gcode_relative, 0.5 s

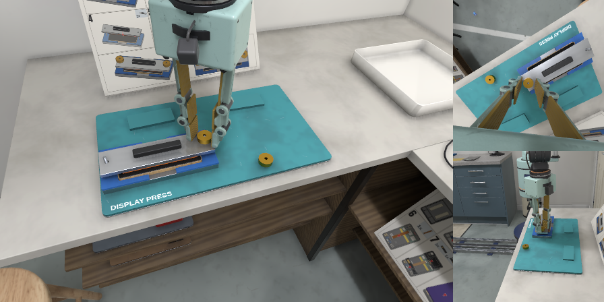R 1078 195 72, 0 0 -100, -79 62 0, 38. Base. Camera 969 -193 461, 25 62 -74, 94 -33 5

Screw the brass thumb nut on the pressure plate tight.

G91 G1 X0.0 Y0.0 Z0.0 A0.0 B-0.1 C43.6 S38.2
